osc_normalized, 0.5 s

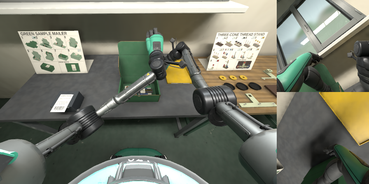R 651 -84 895, -9 96 -28, 30 -24 -92, 96, tips 15 -12 123, 21 106 124, 4 106 125, -12 107 121, -28 105 102. L 621 -88 1062, 85 1 -53, -53 0 -85, 96, tips 15 12 123, 21 -105 124, 4 -106 125, -13 -107 122, -27 -101 104. Base. Head 0 47. Camera 125 1 1307, 60 0 -80, 0 -100 0

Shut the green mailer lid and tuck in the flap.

[-0.057, 0.006, -0.002, 0.011, 0.001, -0.001, -1.00, 0.000, 0.000, 0.000, 0.000, 0.000, 0.000, 0.000, 0.000, 0.000, 0.000, 0.000, 0.000, 0.000, 0.000, 0.000, 0.003, -0.001, 0.001, 0.000, 0.000, 0.000, -1.00, 0.000, 0.000, 0.000, 0.000, 0.000, 0.000, 0.000, 0.000, 0.000, 0.000, 0.000, 0.000, 0.000, 0.000, 0.000, 0.000, 0.000, 0.000, 0.000, 0.000]
